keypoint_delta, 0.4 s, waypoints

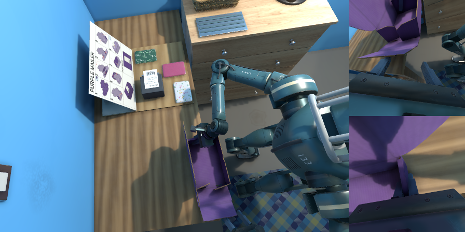R 49 1012 240, -49 87 -9, -17 1 99, 9. L 202 988 -99, -45 56 69, 84 54 11, 80. Base. Camera 1822, -5 94 35, 100 5 0

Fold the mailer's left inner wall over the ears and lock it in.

R500501499499499510502499493 L461463519510523475523493530 B500500500
